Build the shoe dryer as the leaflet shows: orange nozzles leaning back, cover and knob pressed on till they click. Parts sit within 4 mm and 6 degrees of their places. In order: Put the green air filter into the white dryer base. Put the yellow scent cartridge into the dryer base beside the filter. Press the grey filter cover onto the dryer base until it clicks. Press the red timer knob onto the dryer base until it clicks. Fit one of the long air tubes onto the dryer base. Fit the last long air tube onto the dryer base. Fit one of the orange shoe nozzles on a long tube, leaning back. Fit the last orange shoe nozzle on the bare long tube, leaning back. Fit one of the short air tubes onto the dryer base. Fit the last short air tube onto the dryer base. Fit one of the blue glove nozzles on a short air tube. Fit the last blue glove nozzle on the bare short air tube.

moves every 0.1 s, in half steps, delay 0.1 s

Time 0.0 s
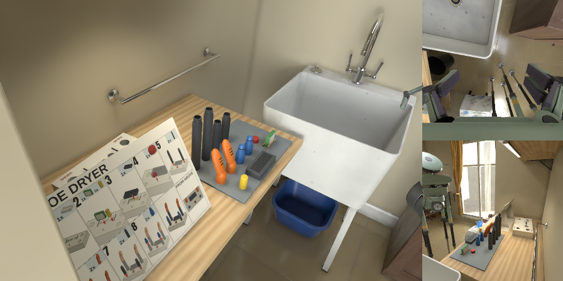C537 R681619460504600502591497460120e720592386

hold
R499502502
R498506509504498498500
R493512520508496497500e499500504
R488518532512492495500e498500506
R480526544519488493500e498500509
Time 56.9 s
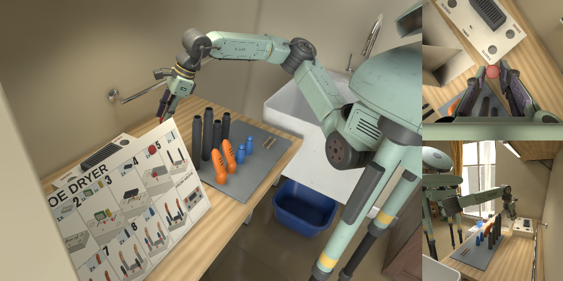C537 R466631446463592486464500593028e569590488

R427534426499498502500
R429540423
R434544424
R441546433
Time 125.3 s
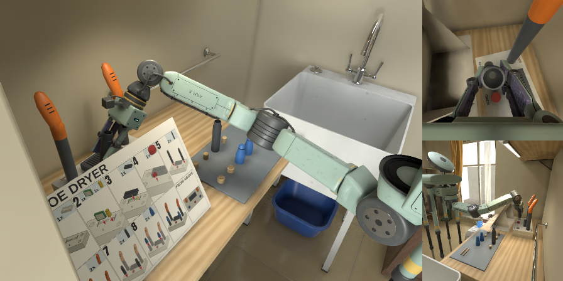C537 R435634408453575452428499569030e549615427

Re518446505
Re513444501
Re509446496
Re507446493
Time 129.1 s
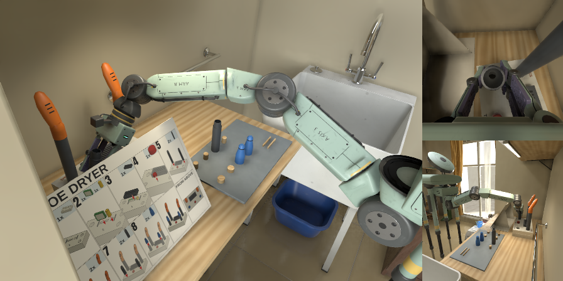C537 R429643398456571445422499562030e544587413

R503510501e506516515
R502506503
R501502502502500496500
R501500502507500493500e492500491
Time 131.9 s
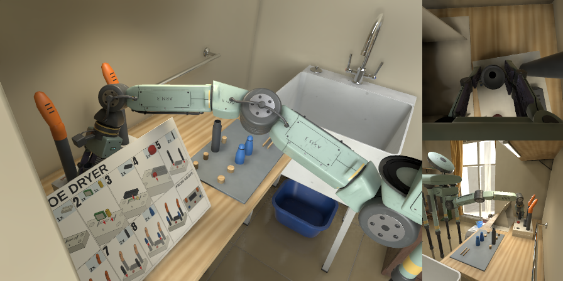C537 R427651395470588463421499562047e535594405

hold
R503488505
R510474510500502500503e509494513
R522454526498504501500e525482526
R536442543498508501500e542474541
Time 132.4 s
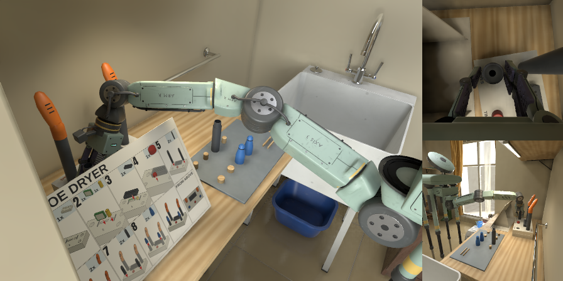C537 R429646397470588463422499563050e537592407

R549434558497512502500e563470557
R562434569495518503500e580476572
R567444573493520504500e588486573
R570450575493520504500e591498571
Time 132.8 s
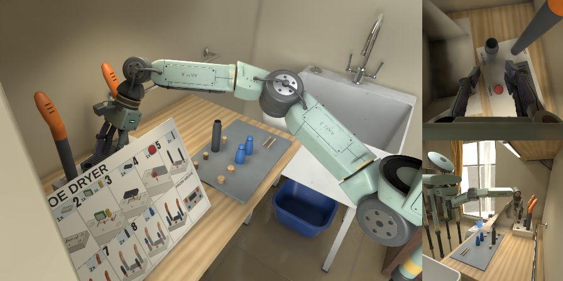C537 R441633410463586465430499572050e553587421

R575458575493522504500e596510570
R578464573493524504500e598520566
R582468575494524506500e604518558
R585472575494526506500e607504544
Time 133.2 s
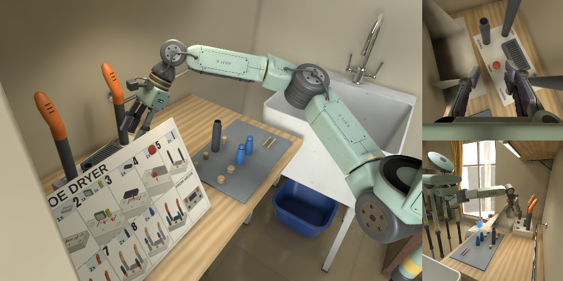C537 R457624426453583469443499582050e574589435

R586480570494526506500e608506535
R589484568496528508500e609514532
R592492568496528508500
R595496569496530508500
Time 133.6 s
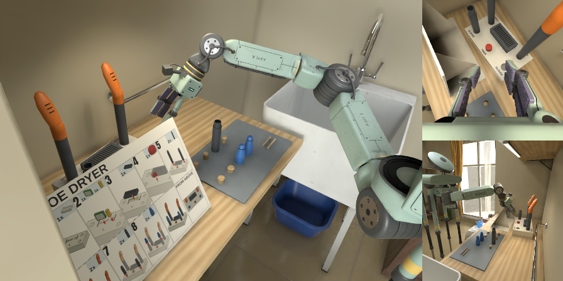C537 R476621440443579477461499592050e598591441

R598502562496530508500
R597508558497530509500
R600518555497530509500
R600524551497530509500
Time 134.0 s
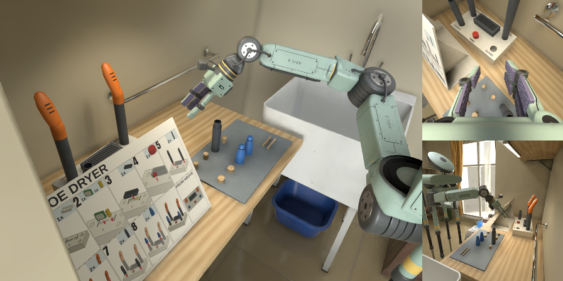C537 R496622453434574489483499598050e623592440

R599534546497530509500
R598544542500532510500
R594558535500530510500
R583566526500528510500e590508454
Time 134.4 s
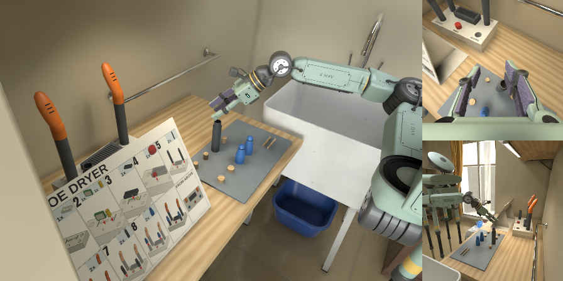C537 R516631462428569504505500600050e647596432

R562576521500528507500e564496459
R539578515502524506500
R510560508501516504500
R494536506499510503500
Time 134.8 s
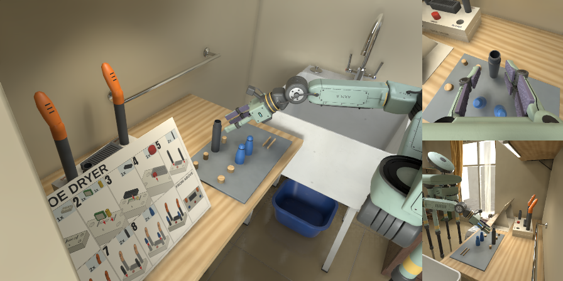C537 R525646465426565516522500598050e656595426

R492516503
hold
hold
hold
hold
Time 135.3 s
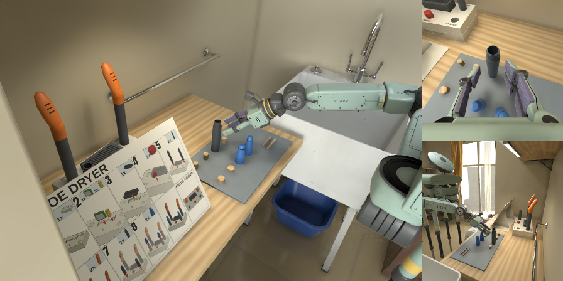C537 R524648465426565518524500597050e655594427

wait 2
R494506502
R486512505
R473524506
R463532510501502502500
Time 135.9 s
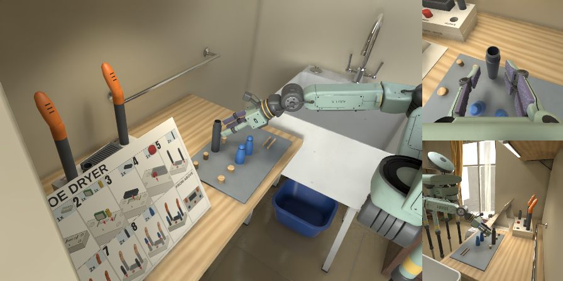C537 R521650466426565518524500597050e652594429

R458536509
R461534510
R468526507
R482516505
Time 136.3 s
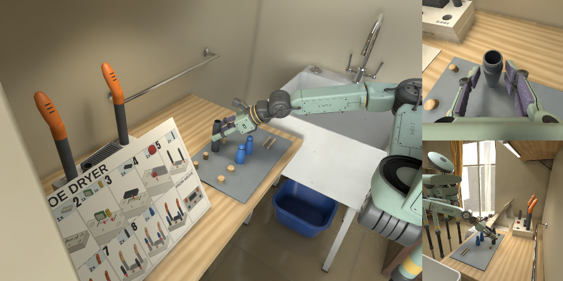C537 R513657468425564519524500597050e643595434

R492506503
hold
hold
R502500499500500500460
R500500500500500500460
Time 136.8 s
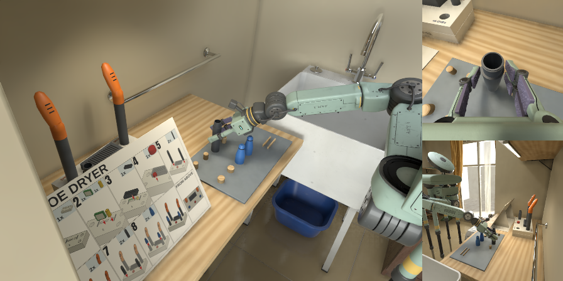C537 R512658468425564519524500597050e642595434

R500500500500500500460
R500500500500500500460
R500500500500500500463
hold
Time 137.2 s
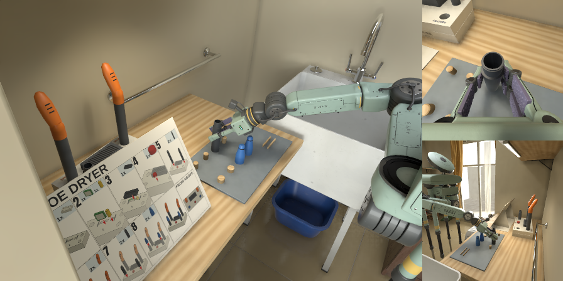C537 R512658468425564519524500597030e642595434

hold
hold
hold
hold
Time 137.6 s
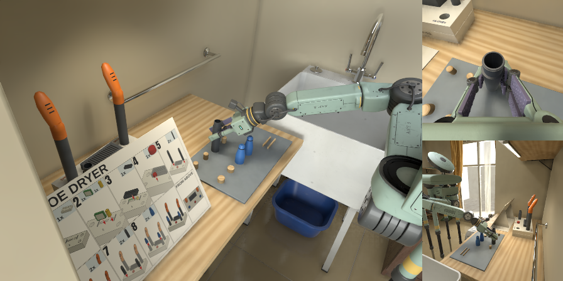C537 R512658468425564519524500597029e642595434

hold
hold
R500488500
R499472498
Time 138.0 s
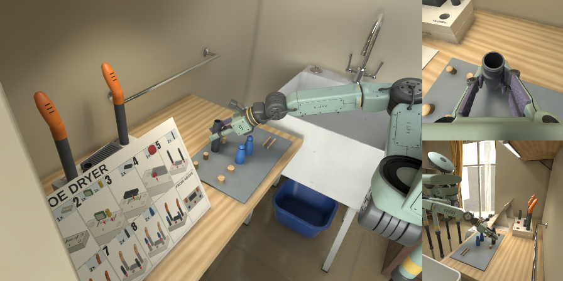C537 R512658468425564519524500597029e642595434

R488450493e504502499
R473436485e491500504
R444436470499498503500e467504515
R418446461501496504500e446504524
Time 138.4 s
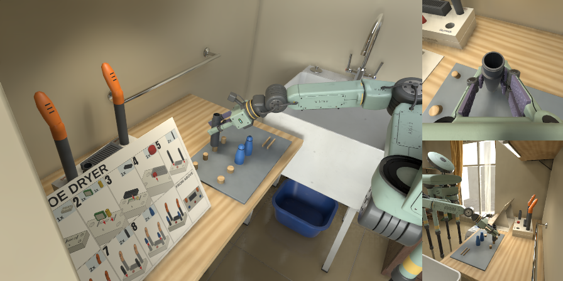C537 R509647466425564519524500597029e640594435

R403460457502496506500e429500527
R396470454504494509500e422494524
R396482454503492512500e421502522
R396488454503490515500e420510521
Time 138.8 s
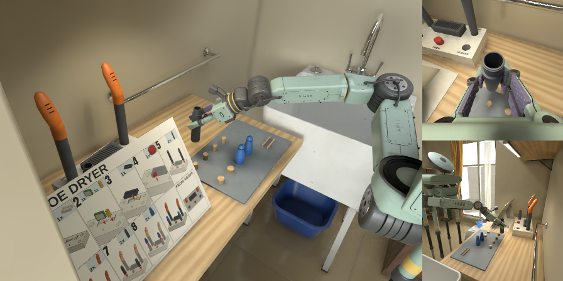C537 R489639457422560517520499598029e624594440

R394494454502488518500e421522519
R394498454505486521500
R403504460505486521500
R416508465502488518500
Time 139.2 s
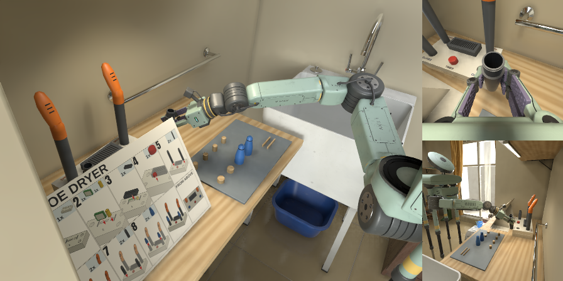C537 R467638448414550510511499599029e608601444

R442510474500492514500
R464510483501496509500
R484506494501498504500
hold
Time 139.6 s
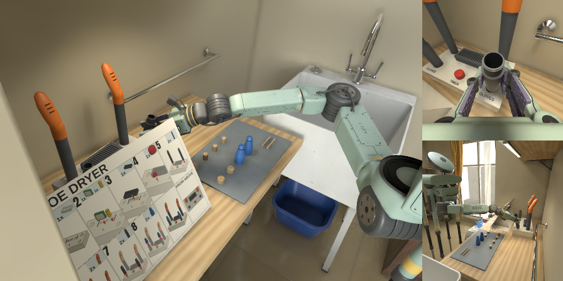C537 R456640443410542506507499600029e601608446

hold
hold
hold
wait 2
R504510499499500506500
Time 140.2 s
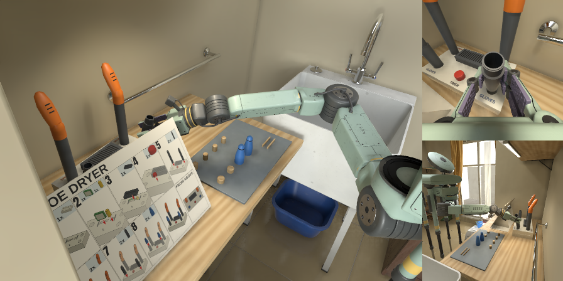C537 R455640443409542506506499600029e601608446

R506518498498498508500
R507520500500498507500e515532504
R504514499e508514502
R504508499
